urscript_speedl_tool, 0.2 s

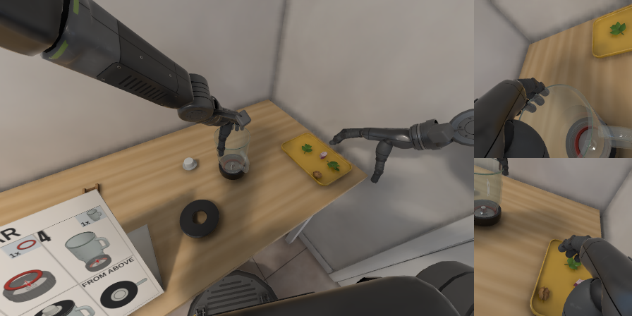R 320 384 324, -34 93 -11, -44 -5 90, 96, tips 15 -25 116, 21 119 116, 4 120 118, -12 119 114, -28 116 93. L -21 384 402, 1 100 0, -47 1 -88, 96, tips 15 9 123, 22 -115 118, 4 -111 125, -12 -106 122, -28 -103 103. Base. Head -10 49. Camera 544, 0 76 65, 100 0 0

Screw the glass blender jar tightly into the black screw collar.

speedl(in_tool([0.067, 0.102, 0.025, -0.04, 0.27, -0.05]), a=5) # right
rq_move(0) # right
set_thumb([0.000, 0.000, 0.000]) # right
set_index([0.000, 0.000, 0.000]) # right
set_middle([0.000, 0.000, 0.000]) # right
set_ring([0.000, 0.000, 0.000]) # right
set_little([0.000, 0.000, 0.000]) # right
speedl(in_tool([0.005, -0.004, 0.000, 0.01, -0.02, -0.95]), a=5) # left
rq_move(12) # left
set_thumb([0.000, 0.000, 0.000]) # left
set_index([0.000, 0.000, 0.000]) # left
set_middle([0.000, 0.000, 0.000]) # left
set_ring([0.000, 0.000, 0.000]) # left
set_little([0.000, 0.000, 0.000]) # left
set_base([0.000, 0.000, 0.00])
set_head([0.00, 0.00])
